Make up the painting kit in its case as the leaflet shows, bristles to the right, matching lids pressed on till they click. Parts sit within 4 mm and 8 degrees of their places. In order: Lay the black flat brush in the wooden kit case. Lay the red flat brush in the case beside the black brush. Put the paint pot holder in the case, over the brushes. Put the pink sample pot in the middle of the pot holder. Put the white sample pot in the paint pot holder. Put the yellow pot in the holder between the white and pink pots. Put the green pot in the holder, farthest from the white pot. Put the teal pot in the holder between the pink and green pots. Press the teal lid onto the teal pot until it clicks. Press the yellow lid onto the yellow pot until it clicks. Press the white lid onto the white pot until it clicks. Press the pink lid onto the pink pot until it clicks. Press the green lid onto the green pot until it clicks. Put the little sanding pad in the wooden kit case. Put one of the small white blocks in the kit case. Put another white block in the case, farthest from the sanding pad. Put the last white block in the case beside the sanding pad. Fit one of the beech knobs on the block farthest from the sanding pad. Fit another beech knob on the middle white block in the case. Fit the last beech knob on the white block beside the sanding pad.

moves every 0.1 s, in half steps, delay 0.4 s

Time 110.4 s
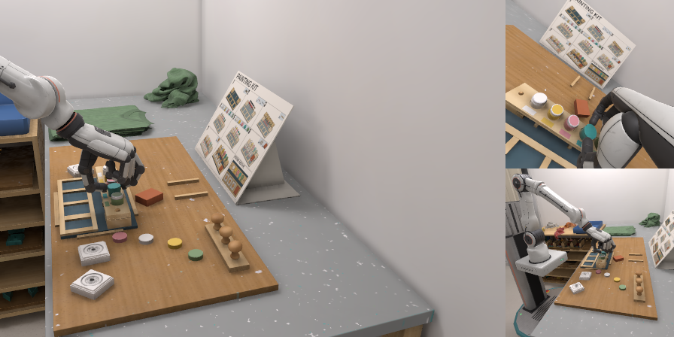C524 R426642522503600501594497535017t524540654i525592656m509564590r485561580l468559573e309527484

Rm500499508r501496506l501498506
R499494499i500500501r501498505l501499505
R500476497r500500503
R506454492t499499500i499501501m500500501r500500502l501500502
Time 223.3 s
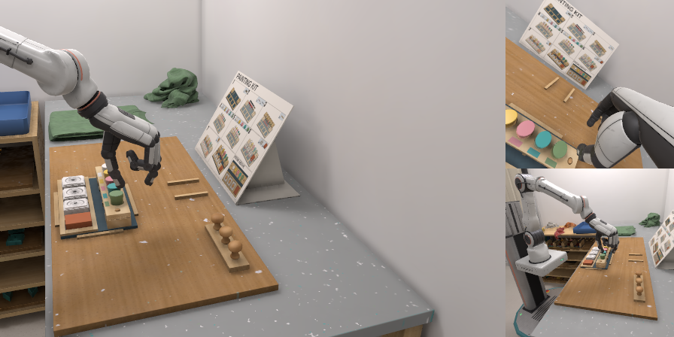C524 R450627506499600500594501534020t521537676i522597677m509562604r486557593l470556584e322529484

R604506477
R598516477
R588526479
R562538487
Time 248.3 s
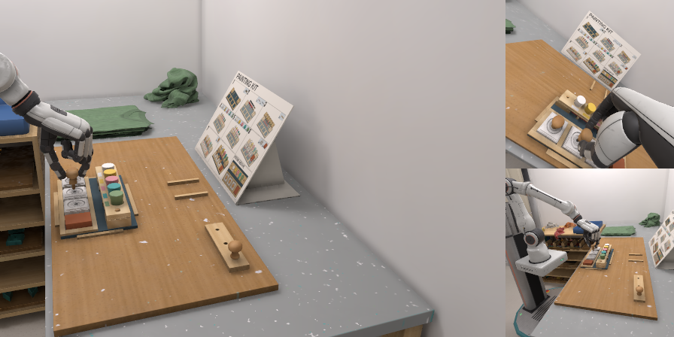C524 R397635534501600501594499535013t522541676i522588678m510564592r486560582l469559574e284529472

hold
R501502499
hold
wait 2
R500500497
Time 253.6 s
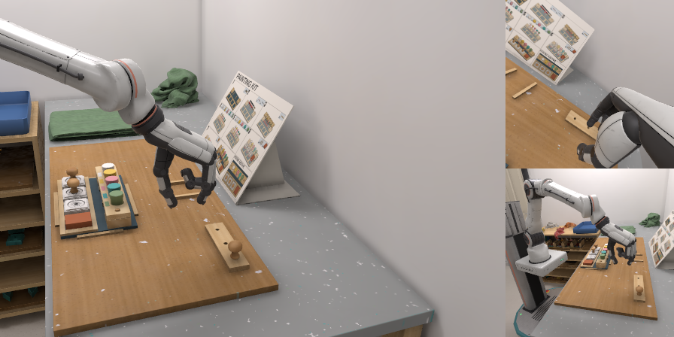C524 R480626482499600501594501535023t521535676i521599678m509562605r486557594l470556585e351541477

R553540468
R529542483
R510524493
R501506499
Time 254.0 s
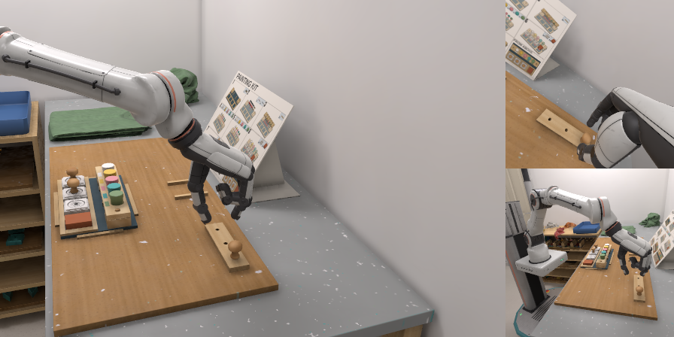C524 R498630471499600501594501535023t521535676i521599678m509562605r486557594l470556585e368556471

R499498501
hold
hold
hold
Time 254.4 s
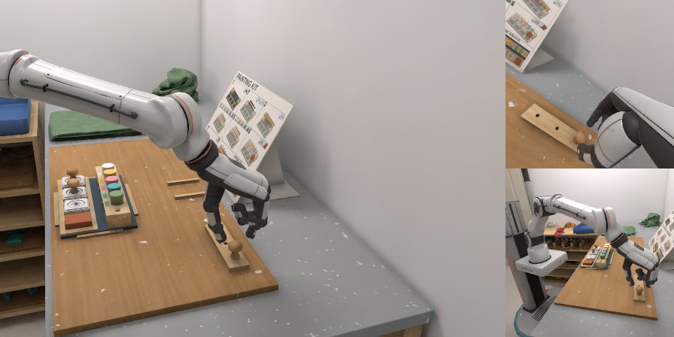C524 R502636468500600501594500535023t521535676i521599678m509562605r486557594l470556585e371560470

R496496501
R496494501
R497496503
hold
hold
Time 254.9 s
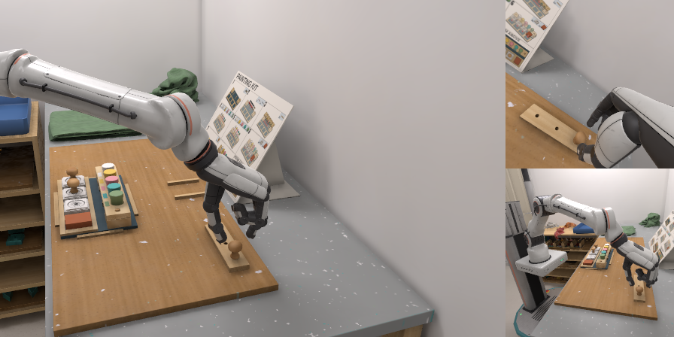C524 R502636468500600500594500535023t521535676i521599678m509562605r486557594l470556585e371560470

hold
R497510500
R497524500
R497526500
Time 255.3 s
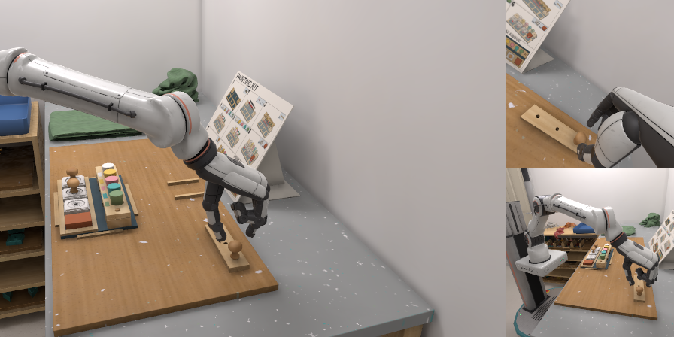C524 R501636469500600500594499535023t521535676i521599678m509562605r486557594l470556585e371560470

R499518501
R497514500
R497514500
hold
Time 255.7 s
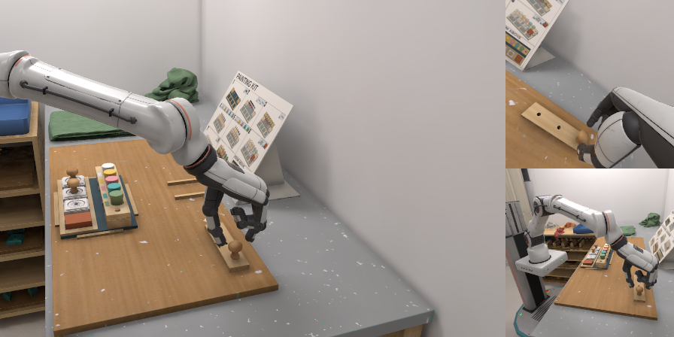C524 R501640469500600500594500535023t521535676i521599678m509562605r486557594l470556585e371560470

hold
hold
Rt500504501i500494500
hold
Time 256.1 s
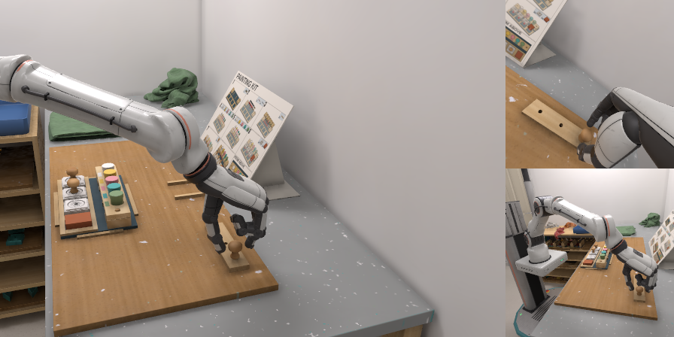C524 R501643469500600500594500535023t521535676i521599678m509562605r486557594l470556585e372561470

Rt500505500i500494500
Rt500506500i500494500
Rt500506500i500494500
Rt500505500i501493500
Rt500502499i500496499
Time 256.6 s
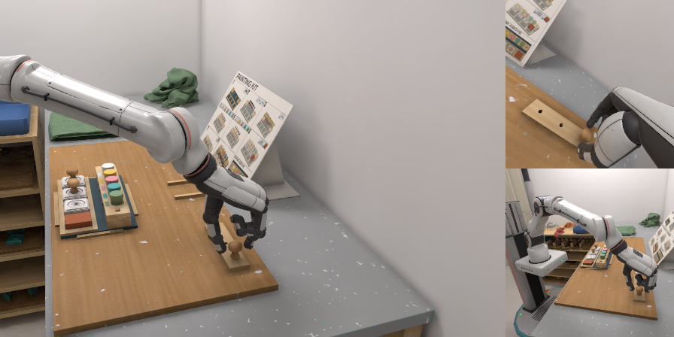C524 R501643469500600500594499535018t521539677i521594678m509562605r486557594l470556585e372560470

Rt500506498i501493498m500500497r500500497l501500497
Ri501493497m500499495r500500496l501501496
Rt500509498i501492498r500500496
Rt501509498m500500495r500500496l501501496
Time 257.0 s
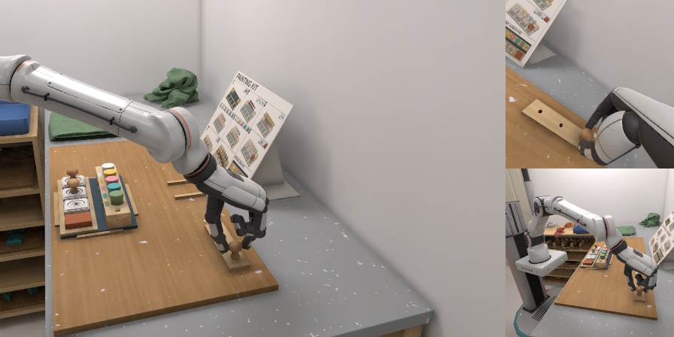C524 R501643469500600500594499535012t521542678i522590679m509562605r486557594l470556585e372560470

Rt501508498m500500495r500500496
Rr500500496l500501497
R497484500m500500496r499501496l500501497
R497462500m500500496r499501496l500501497
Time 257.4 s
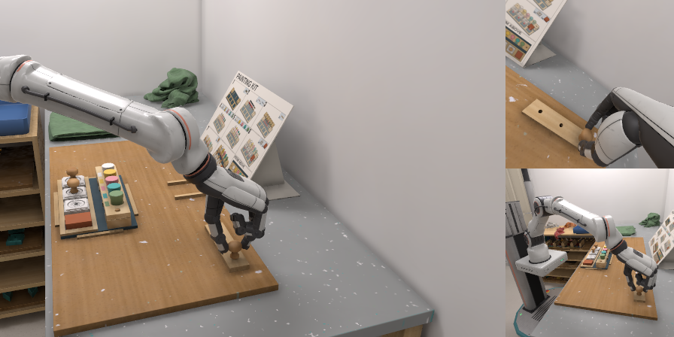C524 R501643469500600500594499535011t521542677i522589678m509561600r486557589l470557580e372560470

R480440508
R452434522m500501497r500502498l500501498
R425444537
R407462545
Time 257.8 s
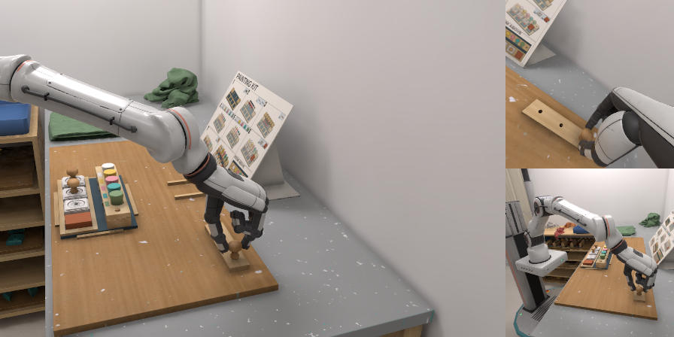C524 R501641469500600500594499535011t521542677i522589679m509562596r486558585l470558577e371560470

R400482550
R397494550
R399498548
R397498550
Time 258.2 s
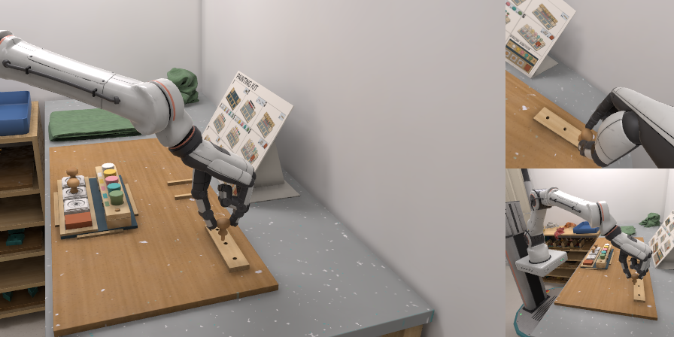C524 R490629474501600500594498534012t521542677i522589679m509563592r486559582l469559574e356545474

R397498550
R397500550
R399500548
R399500548
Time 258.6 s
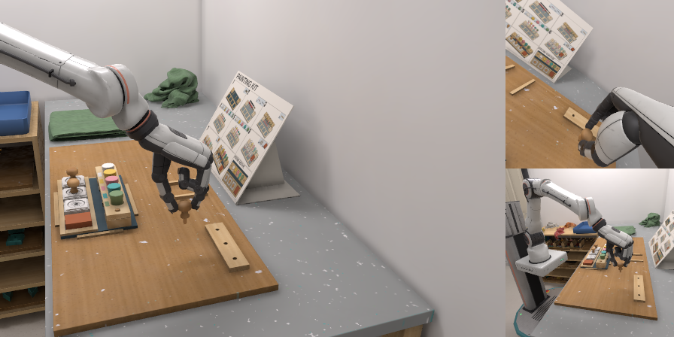C524 R468627485502600500594498534012t521542677i522589679m509563592r486560582l469559574e337533479

R397500550
R397500550
R399500548
R397502550
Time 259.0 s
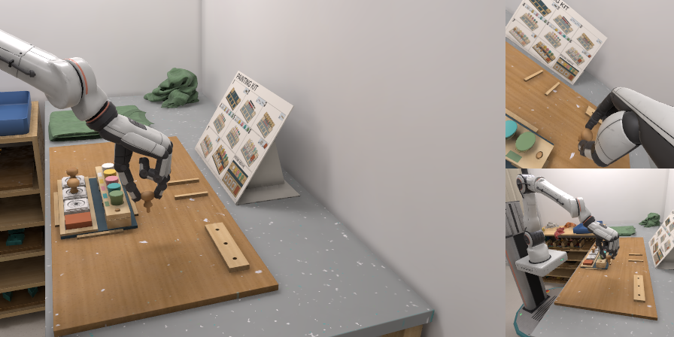C524 R447627496502600500594498534012t521542677i522589679m509563592r486560582l469559574e317528482

R399506548
R402514548
R419524540
R442534529
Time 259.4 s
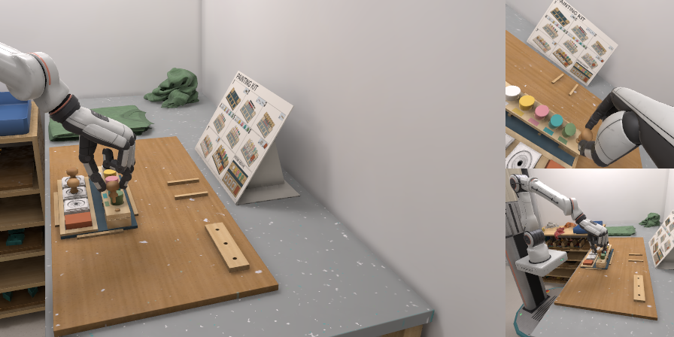C524 R425628506502600500594498534012t521542677i522589679m509563592r486560582l469559574e296527481

R467530515
R489514506
hold
hold
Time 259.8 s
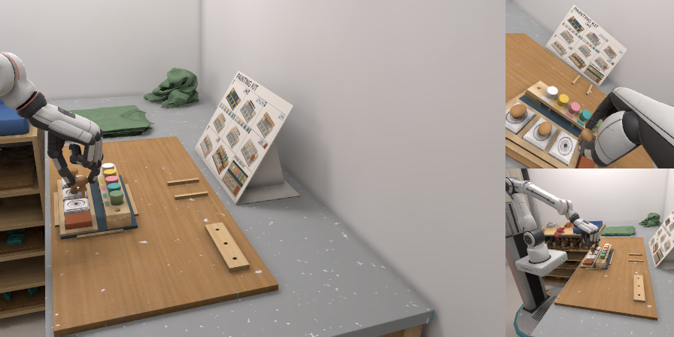C524 R406632516502600500594498534012t521542677i522589679m509563592r486560582l469559574e282529477

hold
hold
hold
R501502499
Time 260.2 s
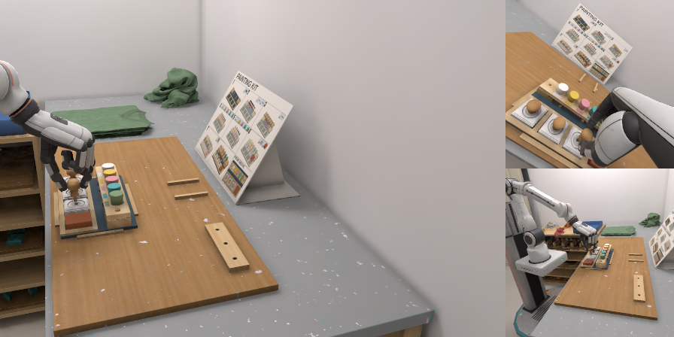C524 R403635517501600500594499535012t521542677i522589679m509563592r486560582l469559574e282529477

hold
hold
hold
R499502499
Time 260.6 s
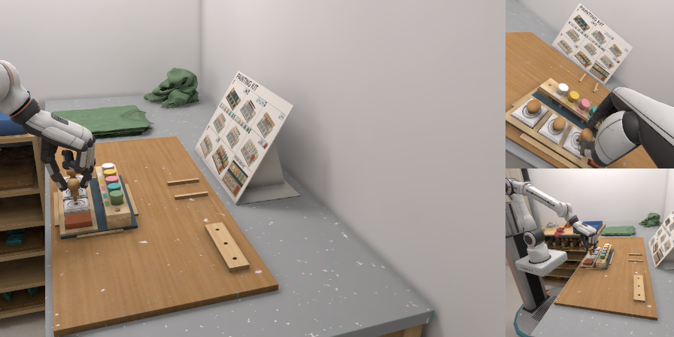C524 R403635517501600501594499535012t521542677i522589679m509563592r486560582l469559574e283529477

R499506499
R500510497
R501510499
R500510500
R500510500
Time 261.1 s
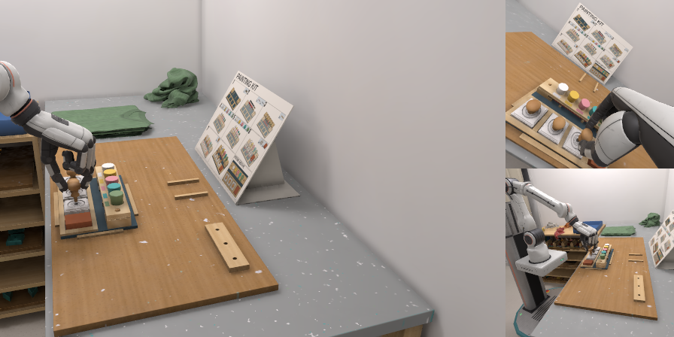C524 R403635517501600501594499535012t521542677i522589679m509563592r486560582l469559574e283529477

R499510499
R499512499
R499512499
R500510500
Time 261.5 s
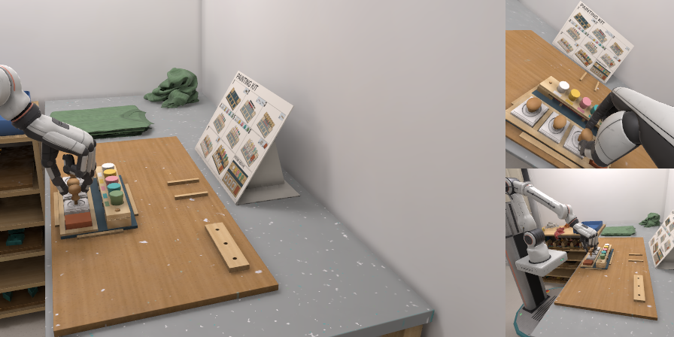C524 R403638517500600501594499535012t521542677i522589679m509563592r486560582l469559574e284529477

R500506500
R499504499
R499500499
hold
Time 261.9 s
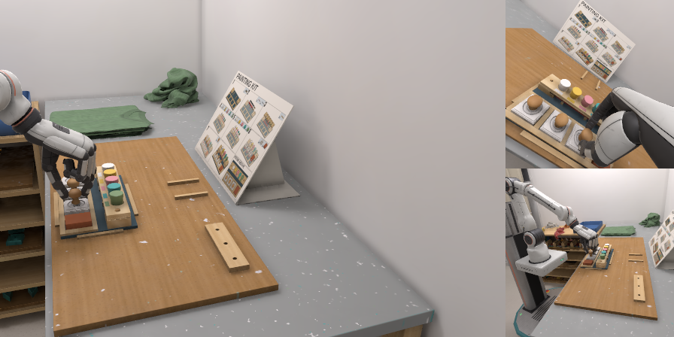C524 R403640517500600500594499535012t521542677i522589679m509563592r486560582l469559574e286528478

hold
hold
hold
Rt502508498r499501499
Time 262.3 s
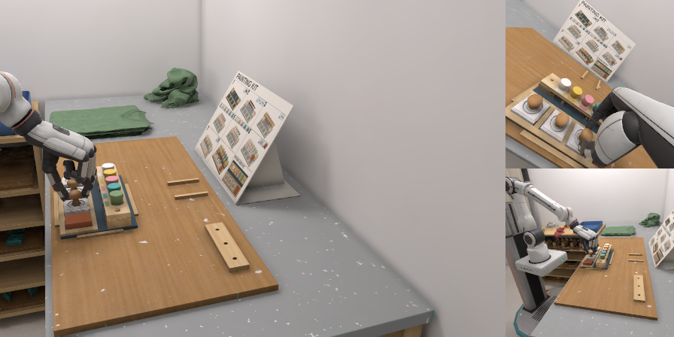C524 R403641517501600501594499535012t521542677i522589679m509563592r486560582l469559574e286528478

Rt502506499i501494499r500501499
Rt500502500i500498500r500500499
Rt499500500i500501500r500499500
Rt500499500
Rt500498500i500502500
Rt500497500i500502500
Rt500495500i500506500m500500501r500500502l500499501
Rt500495499i500507499m500498505r500499503l500499502
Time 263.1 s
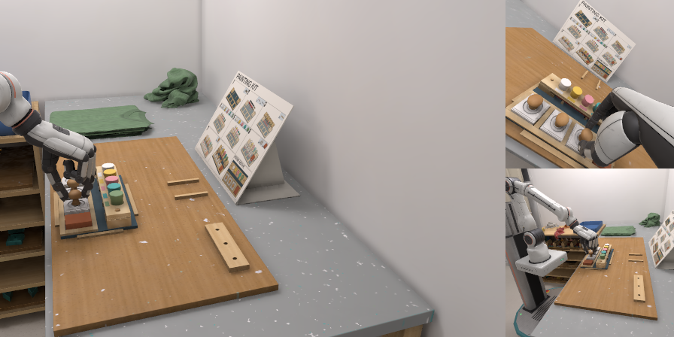C524 R403641517501600501594499535014t522541677i522591679m509563592r486559582l469559574e286528478

Ri499505499m500496506r501496505l501496505
Rt500499500m499499510r500499508l501497505
R501496499r500500506l501498505
R501482499i500499500r499501505
R499464499m500501503r500500503l501500503
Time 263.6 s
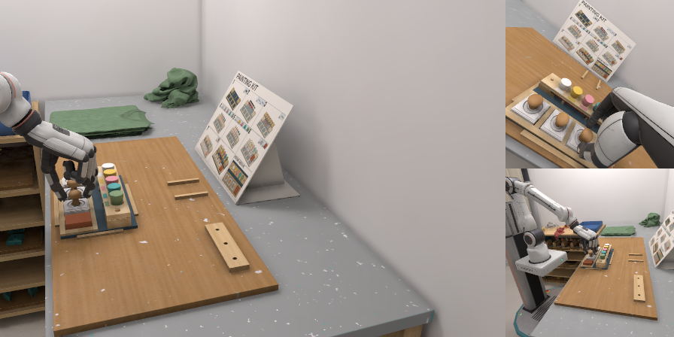C524 R403641517501600501594499535022t521536677i522597678m509562595r486558584l469558576e286528478

R499442499m500501503r500500503
R501426496t500498500i500502500l501500502
R504416490t500492500i500508500l500501502
R509414483t500490500i500509500
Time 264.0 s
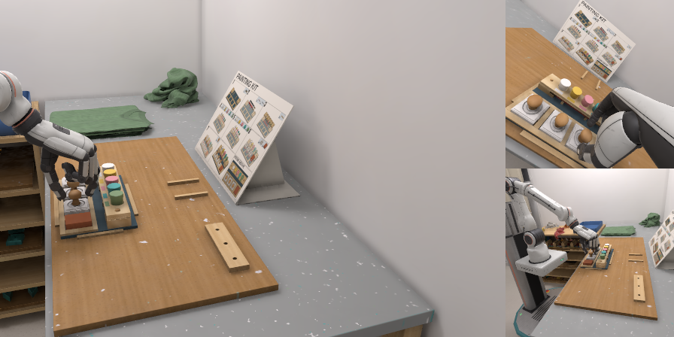C524 R403638517501600501594499535023t521535677i521598678m509561603r486557591l470555581e283529477

R517422466
R528436451
R533462437t500499500
R536486431
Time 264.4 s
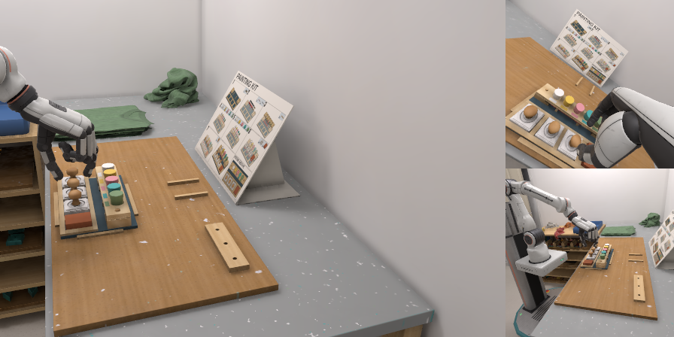C524 R404622516501600501594499535030t521531677i522603678m509562605r486557594l470555584e277531476

R531504440
R522510456
R512506475
hold
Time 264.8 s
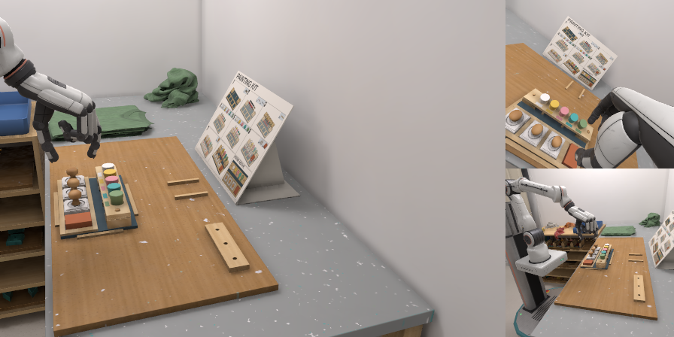C524 R410611503501600501594499535037t521526677i522607678m509562605r486557594l470556585e280530481

hold
hold
hold
hold
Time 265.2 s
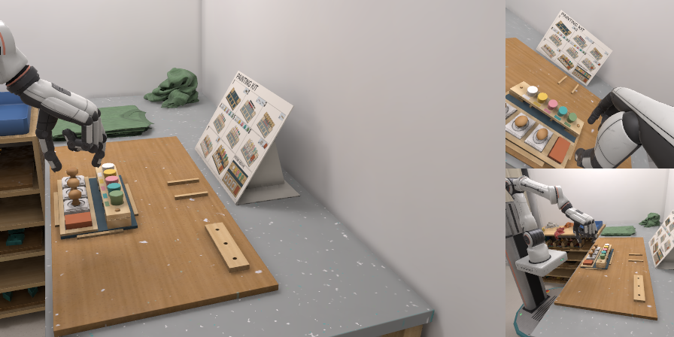C524 R414612497500600501594499535037t521525677i522607678m509562605r486557594l470556585e283529483

hold
hold
hold
hold
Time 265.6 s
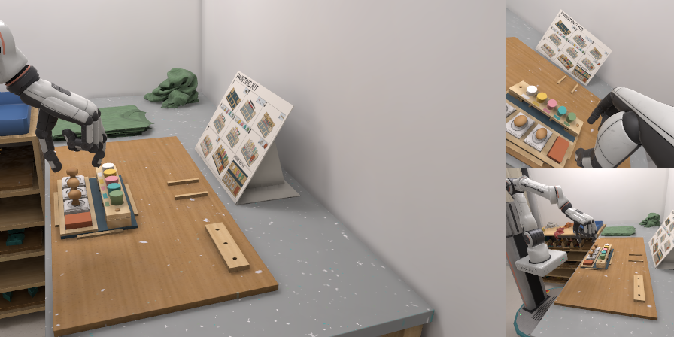C524 R413612497501600500594499535037t521525677i522607678m509562605r486557594l470556585e283529482

hold
hold
hold
hold
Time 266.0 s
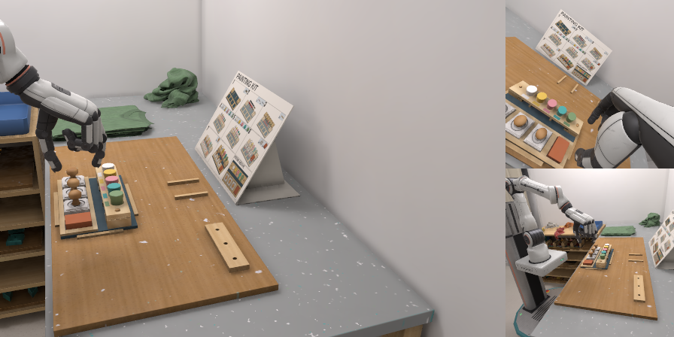C524 R413612497501600500594499535037t521525677i522607678m509562605r486557594l470556585e283529482

hold
hold
hold
hold
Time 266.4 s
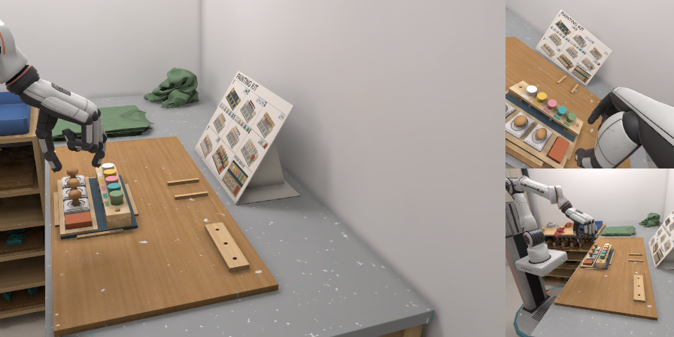C524 R413612497501600500594499535037t521525677i522607678m509562605r486557594l470556585e283529482

done
